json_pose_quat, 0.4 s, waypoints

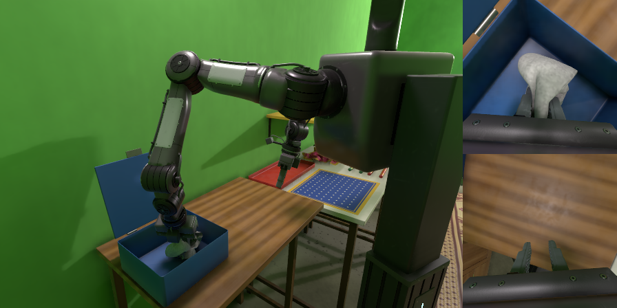R 332 76 954, 5 25 -97, 70 -70 -15, 30. L 267 482 854, 29 -19 -94, -54 -84 0, 21. Base. Camera -412 636 1372, 86 -41 -31, -43 -90 -1
{"right": {"position": [0.332, 0.076, 0.954], "rotation": [0.108, -0.920, -0.370, -0.071], "gripper": 0.030}, "left": {"position": [0.267, 0.482, 0.854], "rotation": [0.050, 0.944, -0.279, 0.169], "gripper": 0.021}, "base": [0.000, 0.000, 0.000]}

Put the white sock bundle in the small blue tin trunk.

{"right": {"position": [0.333, 0.076, 0.954], "rotation": [0.110, -0.920, -0.370, -0.071]}, "left": {"position": [0.269, 0.478, 0.844], "gripper": 0.020}, "base": [0.000, 0.000, -0.001]}
